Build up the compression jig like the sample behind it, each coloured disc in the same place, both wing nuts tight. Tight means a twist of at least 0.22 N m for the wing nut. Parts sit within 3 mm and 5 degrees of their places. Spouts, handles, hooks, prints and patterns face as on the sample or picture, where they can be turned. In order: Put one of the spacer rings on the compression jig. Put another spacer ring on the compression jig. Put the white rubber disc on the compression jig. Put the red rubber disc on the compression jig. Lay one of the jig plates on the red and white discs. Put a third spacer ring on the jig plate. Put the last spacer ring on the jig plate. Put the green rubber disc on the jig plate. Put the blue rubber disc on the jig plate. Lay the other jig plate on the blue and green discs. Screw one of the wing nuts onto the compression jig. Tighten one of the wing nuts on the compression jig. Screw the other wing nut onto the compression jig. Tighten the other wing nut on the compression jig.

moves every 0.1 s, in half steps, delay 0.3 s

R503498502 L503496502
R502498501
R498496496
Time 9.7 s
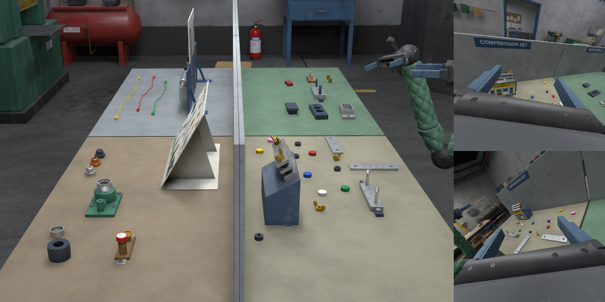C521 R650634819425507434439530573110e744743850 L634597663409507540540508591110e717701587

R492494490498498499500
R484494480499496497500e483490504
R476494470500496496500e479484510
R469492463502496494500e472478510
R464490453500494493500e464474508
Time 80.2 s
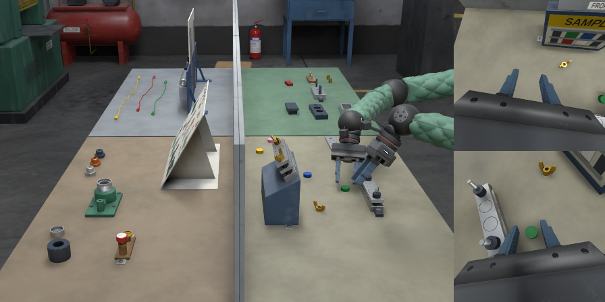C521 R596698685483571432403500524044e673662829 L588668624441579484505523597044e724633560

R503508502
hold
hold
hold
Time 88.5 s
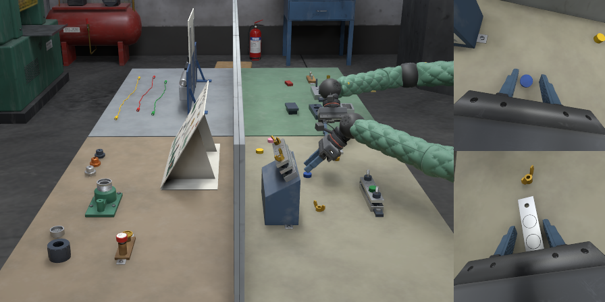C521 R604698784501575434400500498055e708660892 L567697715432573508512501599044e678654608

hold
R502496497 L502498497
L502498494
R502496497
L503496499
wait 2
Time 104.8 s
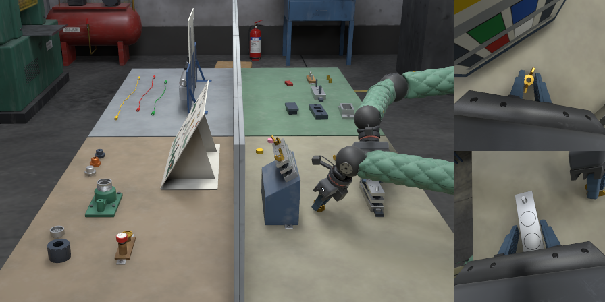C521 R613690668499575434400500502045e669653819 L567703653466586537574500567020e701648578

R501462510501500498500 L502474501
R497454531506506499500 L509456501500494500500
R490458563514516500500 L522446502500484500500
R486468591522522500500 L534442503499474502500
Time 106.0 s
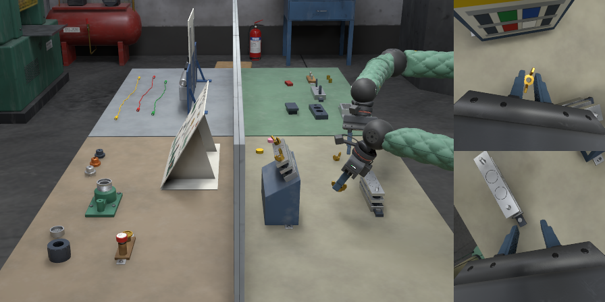C521 R607680702488591460405501531045e672632838 L581686653455587522543500590020e711640569

R488506604523524486500 L556476503500464500500
R489514602521526485500 L557480501500464500500
R490524601521526485500 L558482502501464498500
R492536583519522489500 L557488504501466498500
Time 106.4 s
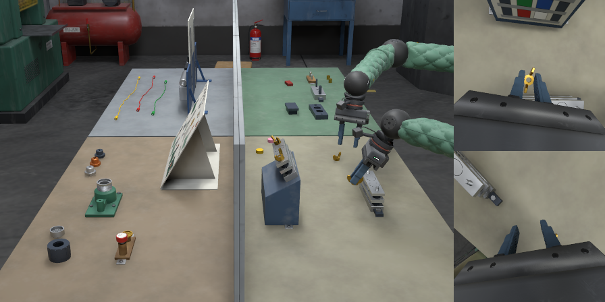C521 R604681728489598481414500551045e675624846 L595681653450586506514501599020e716637565

R494548565515518488500e497512493 L554498501498468499500
R499548542510512492500e493518488 L542510501498476499500e493504503
R500536519505506496500 L525520502500488500500e495504504
R501522506 L512516503500496500500
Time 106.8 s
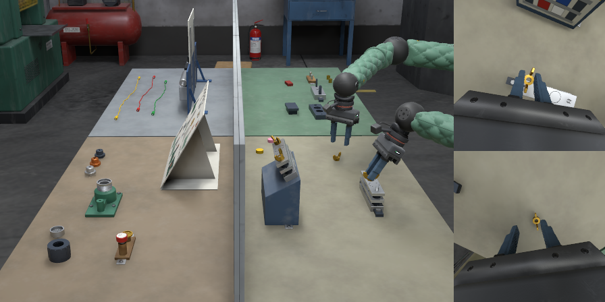C521 R601688747497600497425500566045e677623851 L607678653450586494487500599020e719636563

R503508502
R503500502 L503500502
hold
hold
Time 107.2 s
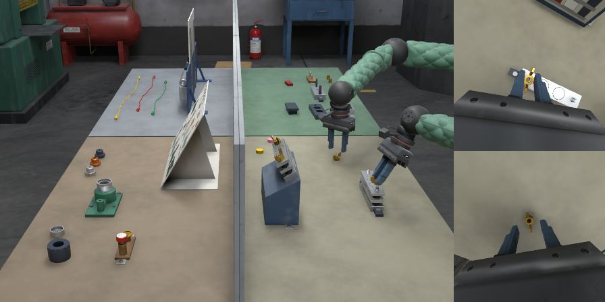C521 R601695751501600500427500569045e677624851 L611682653451587489479500598020e720637562

R502498501499500502491 L501498503
R502504501 L501502503
R503506502 L501506503
R503508502 L503506502
R502506501 L503504502
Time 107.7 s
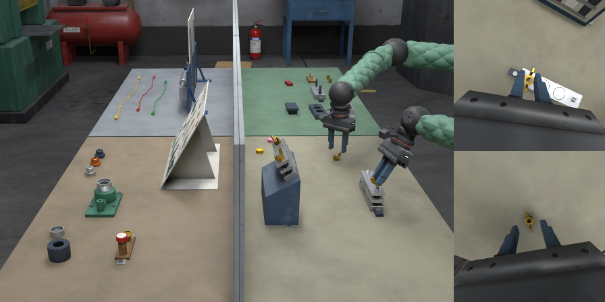C521 R601695751500600500427500569045e677625852 L611682653451587489479500598020e720637563

R502506501 L502502501
R502506501 L502504501
R503508502 L503504502
R503508502 L502502504500502500500
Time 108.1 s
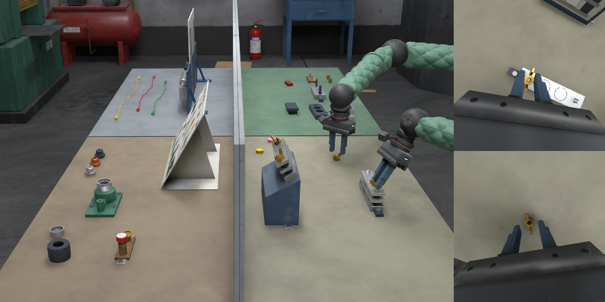C521 R601698751500600500427500569036e677626852 L611685653451587489479500598020e720638563

R503508502 L502498504500510500500
R502508501 L502498504500518500500
R502508501 L502498504500524500500
R502508501 L502498504500530500500
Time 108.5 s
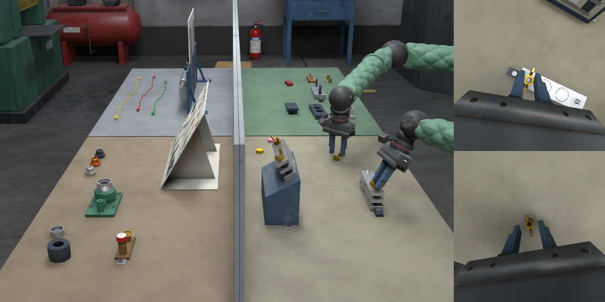C521 R601700751500600500427500569036e677627852 L611686653451587490480500598020e720638563

R502506501 L502498504500536500500
R502506501 L502498504500538500500
R502506501 L501498506500538500500
R503506502 L501498506500536500500
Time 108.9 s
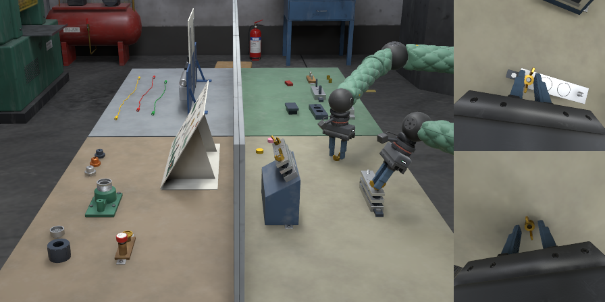C521 R601702751500600500427500569036e677628851 L611686653450587498497500600020e723638561

L501498506500536500500e505494496
L501498506500538500500
R501496503 L503498507500538500500
L504498505500536500500
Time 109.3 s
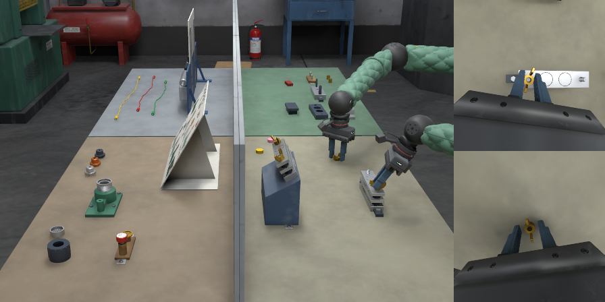C521 R601704750500600499427500569036e677629851 L611686654452587512524500597020e727638558

L504498505500538500500
L504498505500536500500
L504498505500536500500
L504498505500538500500
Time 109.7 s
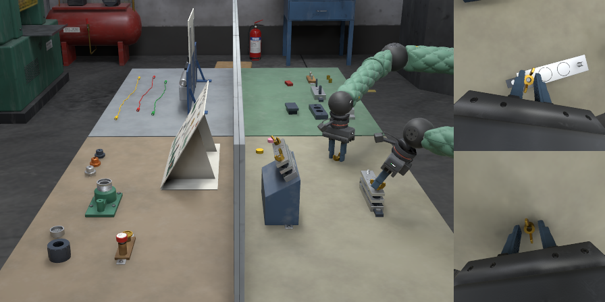C521 R601704751500600500427500569036e677630851 L611686655456587524547500588020e730637557

L504498505500538500500
L504498505500538500500
L504498505500536500500
L504498505500536500500
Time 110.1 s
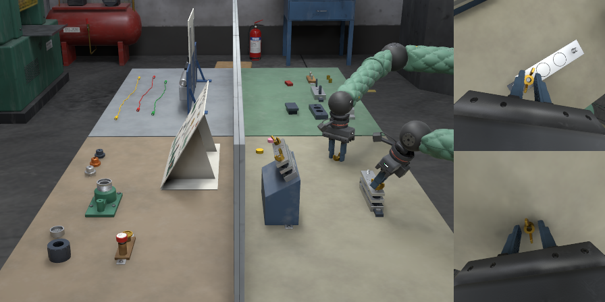C521 R601704751500600500427500569036e677630851 L612686655466587536572500569020e730637557

L504498505500536500500
L504498505500534500500e474504514
L504498505500532500500
L504498505500528500500
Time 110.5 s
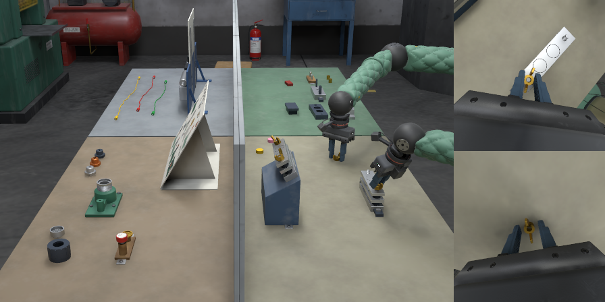C521 R601704751500600500427500569036e677630851 L612686655477587544589500546020e728639558

L504498505500522500500
L502498504500514500500
L502498504
hold
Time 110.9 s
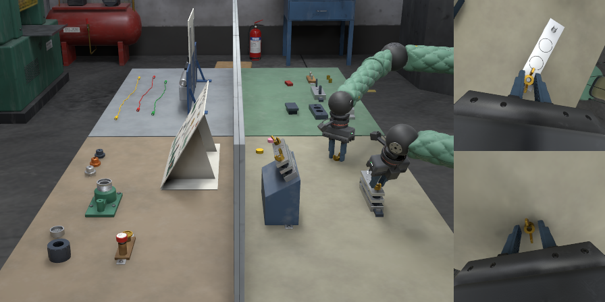C521 R601704751500600500427500569036e677629851 L612686656488587548597500524020e725639559

hold
L502498504500500500531
hold
hold
hold
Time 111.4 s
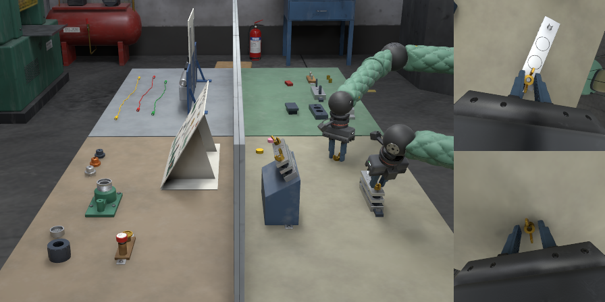C521 R601704751500600500427500569036e677629851 L613686656491587549598500518020e724639560

L499490494496498500500
L493478486485498497500
L489476476476496494500
L492486468472490491500
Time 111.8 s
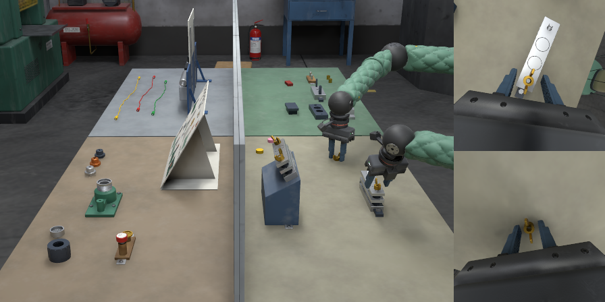C521 R601704751500600499427500569036e677629851 L613686656491587549598500518051e724639560

L490496467472484489500
L484498470472482489500
L477500480469480489500
L473498494469480492500
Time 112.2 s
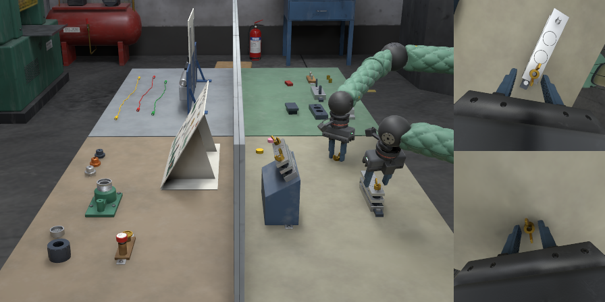C521 R601704751500600499427500569036e677629851 L610683651493593535598498522051e721636562

L471500505471480493500
Re493510488 L474502511474480495500e438488548
L481502521481480497500
L494500532491480499500
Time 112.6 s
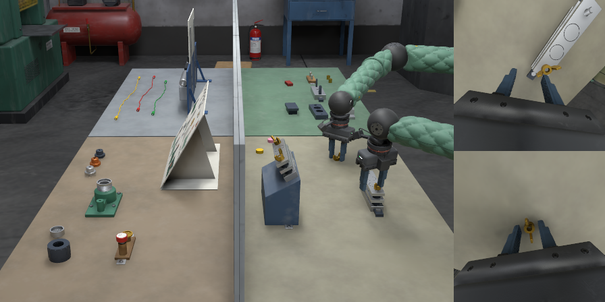C521 R601704751500600500427500569036e677629851 L606684646497599516594497535051e712634568

L510498533497480501500
L524494530499480502500
L534494522502480501500
L538496511502480501500
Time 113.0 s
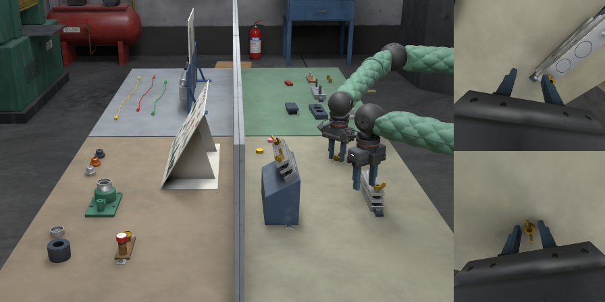C521 R600705750500600500427500569036e677629851 L601685650501600500587499550050e704631574

L540498497500480500500
L537498483500480500500
L531498475501480498500
L520498465501480498500
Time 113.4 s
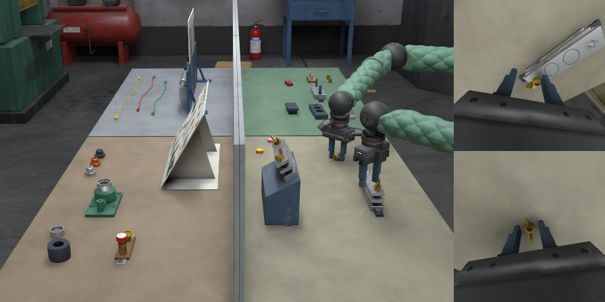C521 R601704751500600500427500569036e677629852 L606684654500600500580500561050e705631573

L508498462500480500500
L494496465500480500500
L483496475500482500500
L475496484498482499500
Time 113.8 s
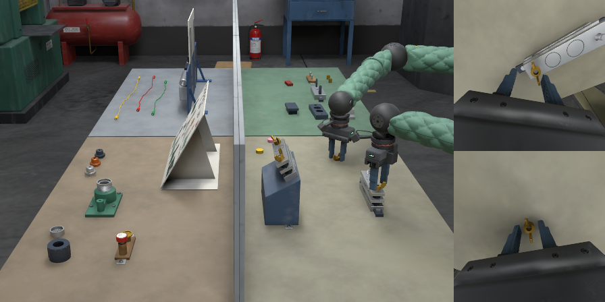C521 R601704751500600499427500569036e677629851 L613684649500600500568500573051e711632568

L472498496498480499500
L472496510499480502500
L480496520499480502500e468496524
L489496531499480502500e467496526
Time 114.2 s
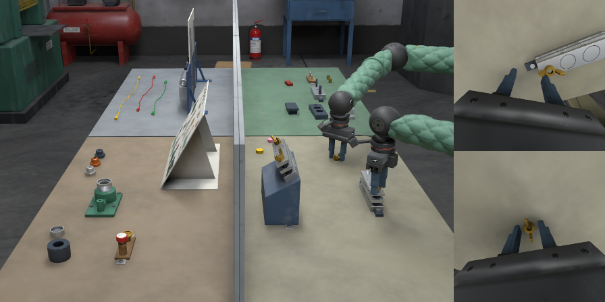C521 R601704751500600500427500569036e677629851 L610685643500600500557500582051e712632568

L503496533500480500500e475504520
L514494533500480500500
L525494528502482501500
L534496525502482501500
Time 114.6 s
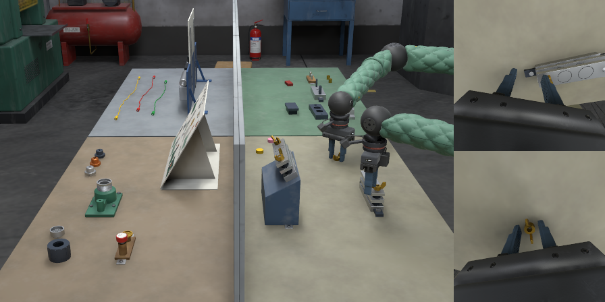C521 R601704751500600500427500569036e677630851 L605685646500600499544500590050e708631571

L541496510500480500500
L543496497500480500500
L540496483500480500500
L529498474500480500500
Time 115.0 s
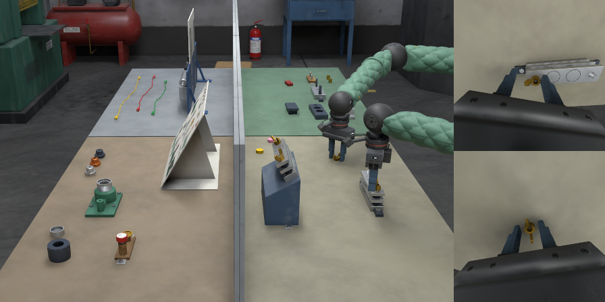C521 R601704751500600500427500569036e677629851 L609685651500600500530500595050e708631571

L516498468500480500500
L505498467501482498500
L492498471498482499500
L482498476498480499500
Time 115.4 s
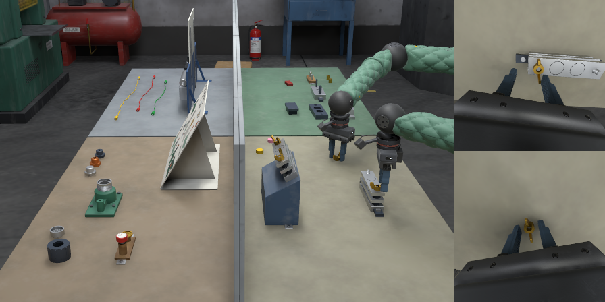C521 R601704751500600499427500569036e677629852 L616685649500600500517500598051e714632566

L474496488500480500500
L473496501500480500500
L476496515499480502500
L483496527499480502500
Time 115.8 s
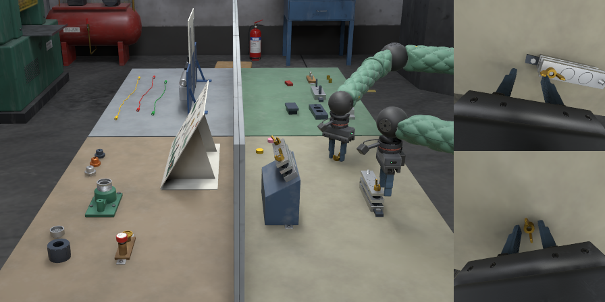C521 R601704751500600500427500569036e677629851 L616685642500600500503500600051e716632565

L493496533499480502500
L505496537500480500500
L517496537500480500500e481502514
L528496535500480500500e491498506
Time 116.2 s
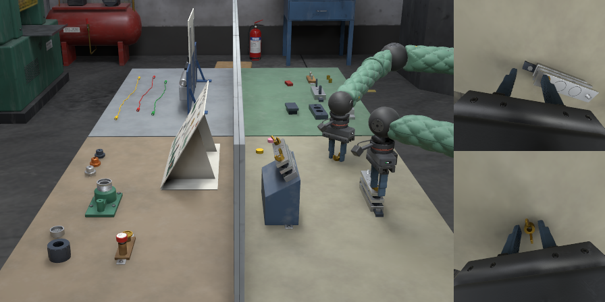C521 R601704751500600500427500569036e677629851 L610685644500600500486500599050e712632568

L535496523502482501500
L544496509500482500500
L542496494500480500500
L537498483500480500500
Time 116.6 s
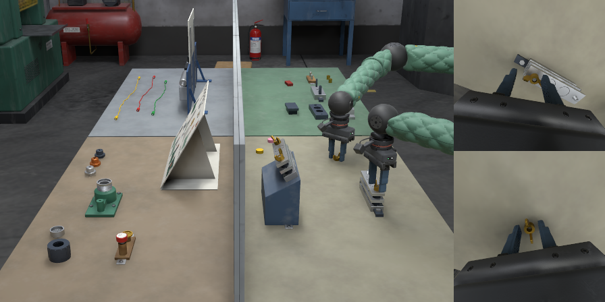C521 R601704751500600500427500569036e677629851 L611685650500600499473501596051e710632569

L525498476500480500500
L514498471500480500500
L500498471500482500500
L489496474498480499500
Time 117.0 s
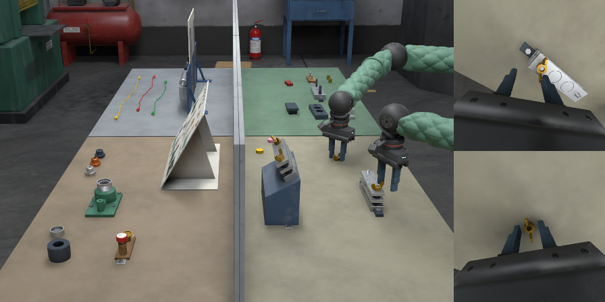C521 R601704751500600499427500569036e677629851 L620685650500600500458500591051e715632566

L480496483498480499500
L473496494500480500500
L471496508500480500500
L474496521500480500500
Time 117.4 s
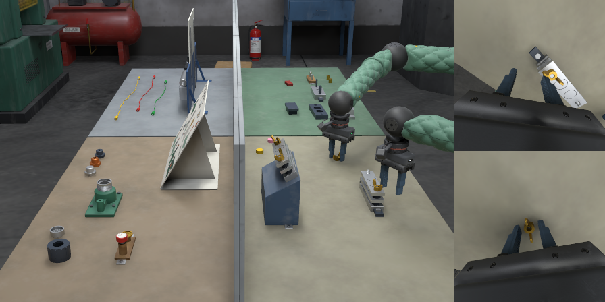C521 R601704751500600500427500569036e677629851 L620685644500600500445500583051e718632563

L484496532499480502500
L492496538499480502500
L504496541499480502500e474498519
L518496538502480501500
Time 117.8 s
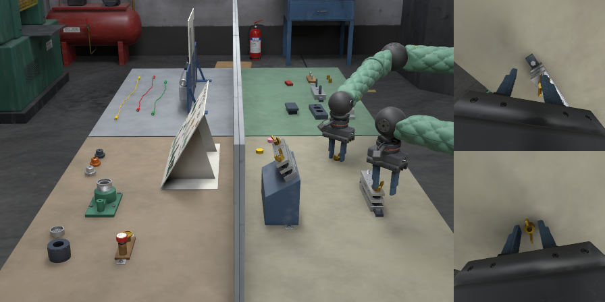C521 R601704751500600500427500569036e677629851 L615685645501600500433501574050e714632566

L530496531502482501500
L538496522500482500500
L517498511500486500500
L474500500
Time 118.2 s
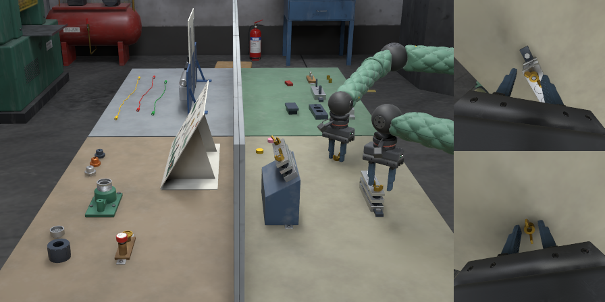C521 R601705751500600500427500569036e677629851 L615686652500600499422500563050e711632569

L457506496
L477512499
L497512501500500500500
hold
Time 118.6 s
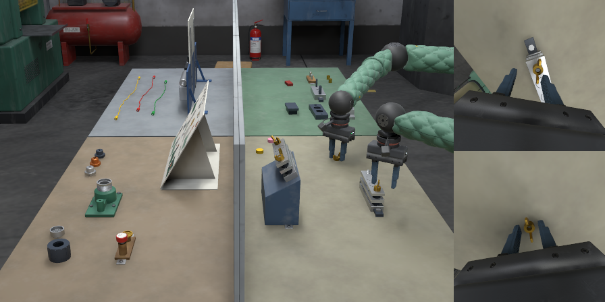C521 R601704751500600500427500569036e677629852 L618686654500600500417500555051e710632569

hold
hold
hold
hold
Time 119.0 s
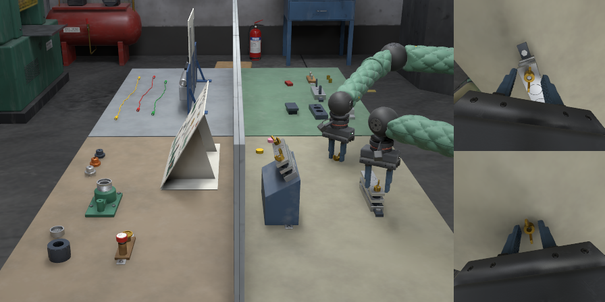C521 R601704751500600500427500569036e677629851 L613689654500600500417500555051e709633570

hold
L502498501
hold
hold
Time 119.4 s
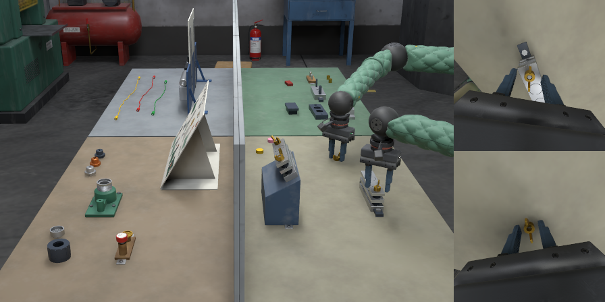C521 R601704751500600499427500569036e677629851 L613688654500600500417500555051e709633570

L501496503
hold
L502496501500500500464
hold
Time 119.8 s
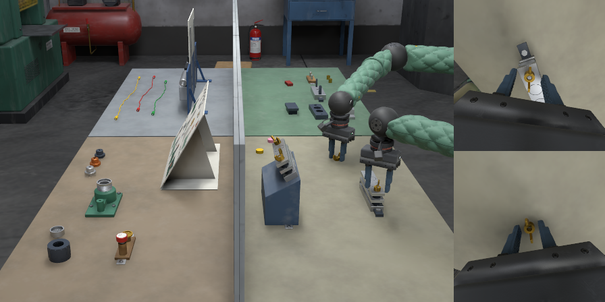C521 R601704751500600500427500569036e677629851 L613689654500600500417500555051e709633570

L503494502
hold
hold
hold
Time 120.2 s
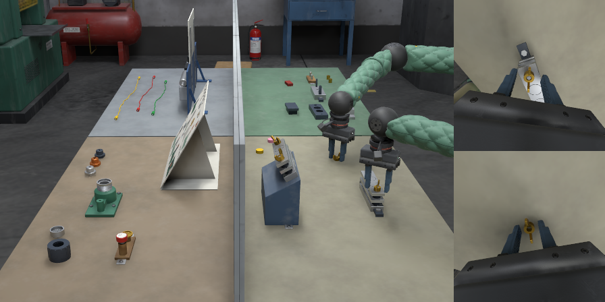C521 R601704751500600500427500569036e677629851 L613689654500600500417500555049e709633570

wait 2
L502496501500502500500
L502496501500520500500
L502496501500542500500
L501496503499550502500
L501496503499552502500e490502508
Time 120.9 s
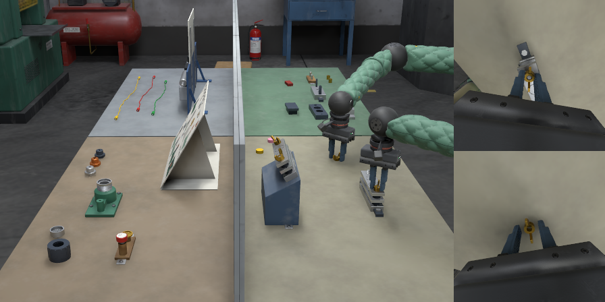C521 R601704751500600500427500569036e677629851 L613688654500600500417500556020e709633570

L502496504500552500500
L502496504500552500500
L502496504500552500500
L501496503500552500500
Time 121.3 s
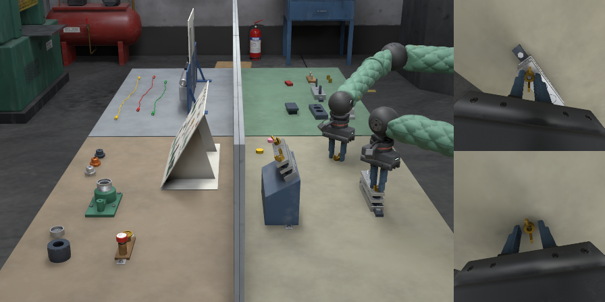C521 R601704751500600500427500569036e677629851 L613688654500600499441501580020e709633570

L501496503500552500500e491502506
L502496504502552501500
L503496502502552501500
L503496502500552500500
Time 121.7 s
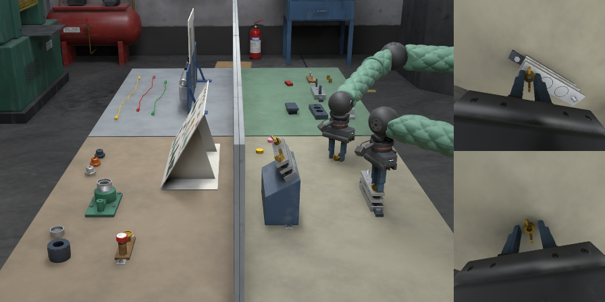C521 R601704751500600500427500569036e677629851 L613688653500600499476501597020e708633570

L503496502500552500500
L502496504500554500500e485502512
L502496504500552500500
L502496504500550500500
